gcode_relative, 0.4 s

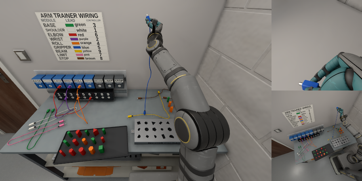R 660 87 599, 75 54 37, 58 -81 0, 3, tips 14 28 104, 13 49 106, 6 38 53. Base. Camera 25 158 667, 77 -1 -63, -1 -100 0

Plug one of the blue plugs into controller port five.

G91 G1 X-27.9 Y25.3 Z18.9 A-1.3 B2.1 C-0.3 S0.4
